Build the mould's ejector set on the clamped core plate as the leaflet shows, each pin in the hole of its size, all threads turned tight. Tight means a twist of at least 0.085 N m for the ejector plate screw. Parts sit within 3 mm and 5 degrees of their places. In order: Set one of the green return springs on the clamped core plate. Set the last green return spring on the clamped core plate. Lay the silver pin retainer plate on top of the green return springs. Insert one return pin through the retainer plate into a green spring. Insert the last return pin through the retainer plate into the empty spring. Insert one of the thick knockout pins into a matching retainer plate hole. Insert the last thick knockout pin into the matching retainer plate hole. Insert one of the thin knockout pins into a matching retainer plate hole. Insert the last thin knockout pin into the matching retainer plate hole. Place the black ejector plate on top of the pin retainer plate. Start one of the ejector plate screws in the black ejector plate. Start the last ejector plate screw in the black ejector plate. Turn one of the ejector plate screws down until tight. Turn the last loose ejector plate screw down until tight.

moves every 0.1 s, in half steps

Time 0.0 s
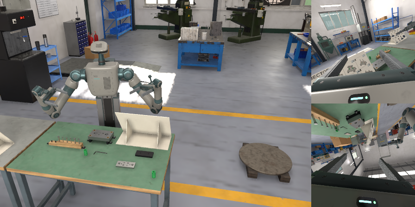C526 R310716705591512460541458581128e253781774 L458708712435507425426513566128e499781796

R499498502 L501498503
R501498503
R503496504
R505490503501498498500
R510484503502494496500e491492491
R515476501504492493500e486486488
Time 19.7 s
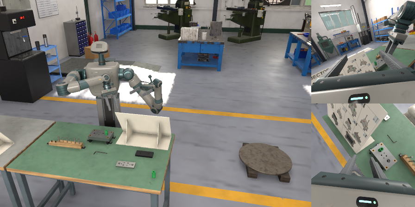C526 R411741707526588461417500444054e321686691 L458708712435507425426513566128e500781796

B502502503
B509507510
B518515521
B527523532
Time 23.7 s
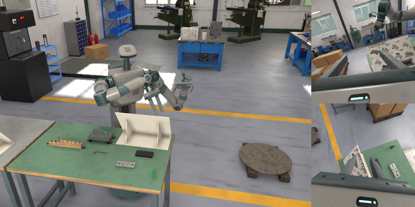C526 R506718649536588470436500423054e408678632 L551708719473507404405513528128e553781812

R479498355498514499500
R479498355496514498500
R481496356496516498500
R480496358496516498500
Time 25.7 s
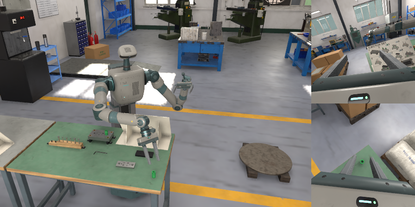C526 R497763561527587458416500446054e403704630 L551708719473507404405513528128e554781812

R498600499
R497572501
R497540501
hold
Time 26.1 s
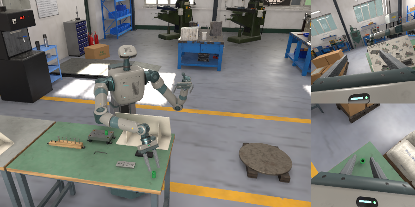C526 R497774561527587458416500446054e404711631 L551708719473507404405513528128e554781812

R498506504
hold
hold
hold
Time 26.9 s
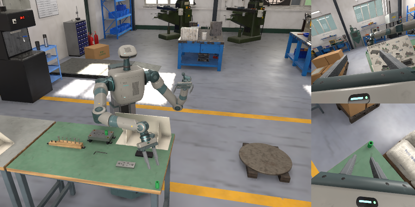C526 R495769564527587458416500446054e401710630 L551708719472507404405513528128e554781812

R469386545
R469380547e457438492
R473400540
R480424530
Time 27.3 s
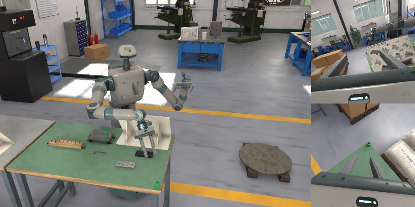C526 R491751570527586458416500446054e393701628 L551708719472507404405513528128e553781812

R487456518
hold
hold
hold
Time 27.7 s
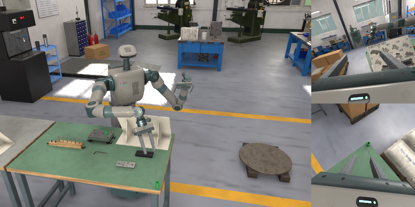C526 R490748572527587458416500446054e392698628 L551708719473507404405513528128e553781812

hold
B500500501
B499498509
R499498502 B497493524
B496489541
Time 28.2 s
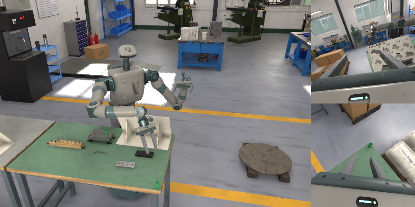C526 R493748573528587459417500444054e395698627 L552708721474507404404513526128e551781816

B495486554
B494483561
B493482564
B494483563
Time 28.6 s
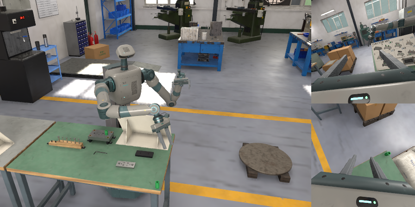C526 R524748588535587465429500429054e416698622 L553708744493507400401513507128e535781836

B495486556
B496489543
B497493527
B499497511
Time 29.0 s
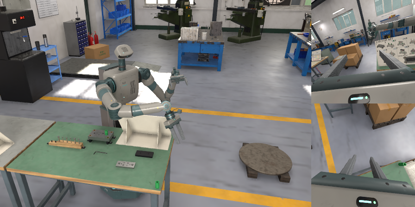C526 R542748600539587469439500421054e432698621 L551708759506507400401513495128e521781849

hold
hold
hold
hold
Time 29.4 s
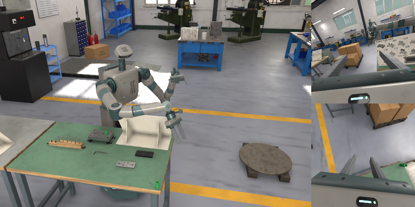C526 R544748601539587470439500420054e432698621 L551708760507507401401513494128e521781849

hold
hold
hold
R489504490
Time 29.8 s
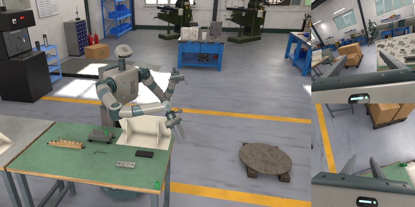C526 R544748601539587470439500420054e432698621 L551708760507507400401513494128e521781849

R478510478
R458522454502502501500
R441534434
R425544417503504504500
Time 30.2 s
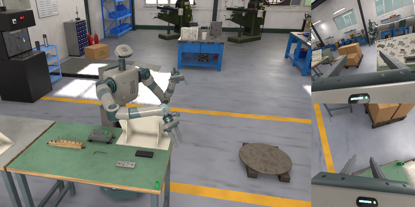C526 R537752594539587470439500421054e428700619 L551708760507507400401513494128e521781849

R417550407503504504497
R413552402503504504500e441522484
R412552399503504504495e445516485
R411552401503504504500
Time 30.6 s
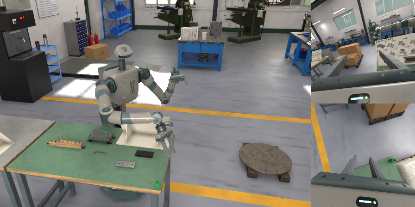C526 R524761577536589471437500422048e418704616 L551708760507507400401513494128e521781849

R412552399503506504497
R411552401
R413552402503504504497
R414552405503504504500
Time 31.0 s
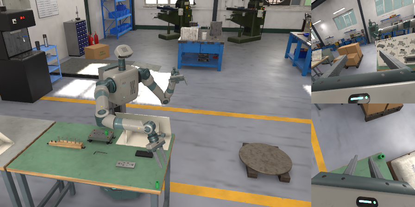C526 R510769561534590472435500424042e410708614 L551708760507507400401513494128e521781849

R420546410503504504494
R435538429501504503500
R454524450
R473514473
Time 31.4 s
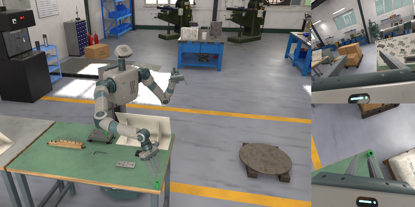C526 R501775550532591472434500425036e407711614 L551708760507507401401513494128e521781849

hold
hold
hold
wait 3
R501496503
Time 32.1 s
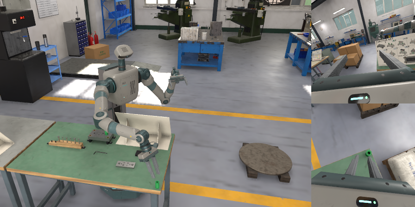C526 R500776549532591472434500425036e407711614 L551708760507507400401513494128e521781849

R503496504
hold
hold
hold
hold
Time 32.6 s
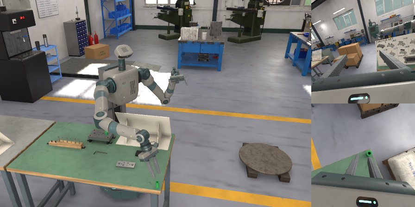C526 R500776549532591472434500425036e407711614 L551708760507507400401513494128e521781849

R498486504e505486498
R498468504e504478497
R497438501
R496412503
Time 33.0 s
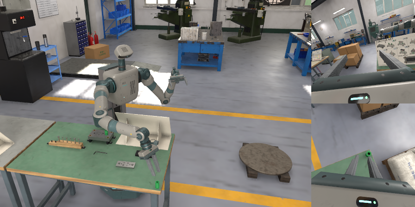C526 R500772549532591472434500425036e407708614 L551708760507507400401513494128e521781849

R497388501
R497376501
R497368501
R499364502
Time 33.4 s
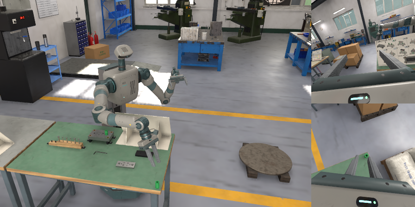C526 R500751549532590472434500425036e407700613 L551708760507507400401513494128e521781849

R498364504e521432504
R496364503e527430505
R496370503e528430507
R498380504
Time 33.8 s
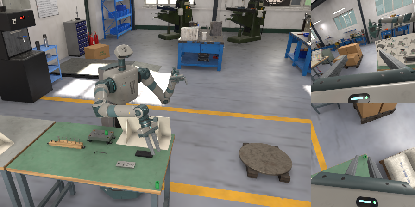C526 R500732549532591472434500425036e409689614 L551708760507507400401513494128e521781849

R499404502
R497432501
R499460502
hold
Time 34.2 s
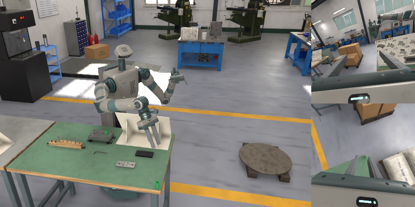C526 R500719549532591472434500425036e412683615 L551708760507507400401513494128e521781849

hold
hold
hold
hold
B501503498
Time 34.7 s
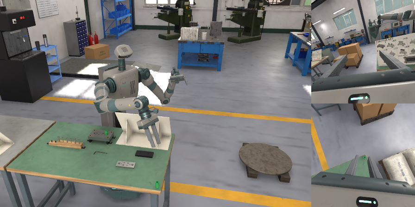C526 R500718549532591472434500425036e412682615 L551708760507507400401513494128e521781849

B504508494
B507514490
R503498504 B510520486
B513526482
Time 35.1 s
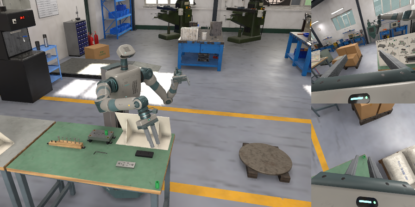C526 R499719549531591471431500427036e414682618 L557708758504507400401513497128e529781848

B515531478
B517535475
B520540471
B523545468
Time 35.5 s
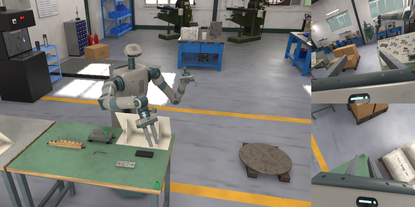C526 R497718549529591469426500432036e417682625 L570707754497507400401513504128e550781846

B525549465
B527552463
B529555460
B530557458
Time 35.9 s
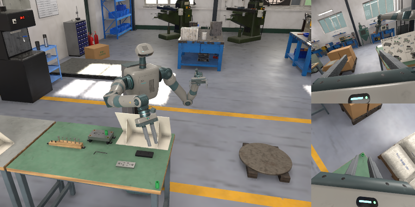C526 R495718551524591465418500443036e424682634 L594708744484507402402513517128e581781839

B531560456
B532562455
B533563454
B534563454
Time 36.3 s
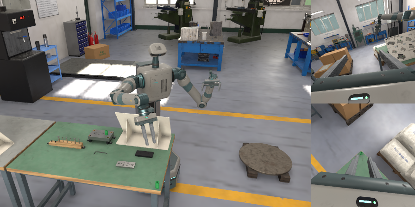C526 R492718552519591462411500454036e433682645 L617708730470507405406513531128e617781826

B534564454
B533564454
B532563454
B532561455
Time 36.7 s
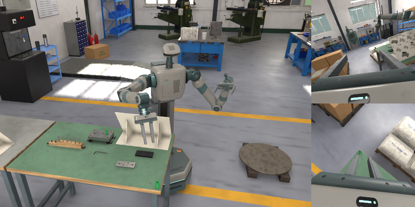C526 R489718554514591460405500467036e444682654 L638708713457507410411513544128e652781807

B531559457
B530557459
B528555461
B526552463
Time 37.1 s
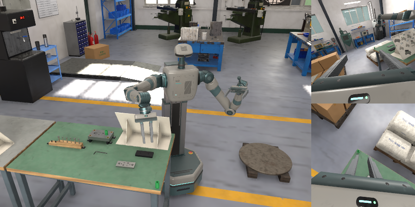C526 R488718556509591459402500478036e455682661 L653708697447507415416513553128e681781787

B524548465
B523543468
B520539472
B517534476
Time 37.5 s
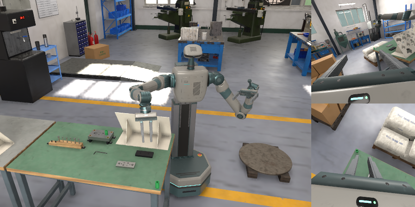C526 R486719558505591458401500489036e464682666 L666708680438507422423513562128e701781768

B514529479
B512524482
B509519486
B506513491
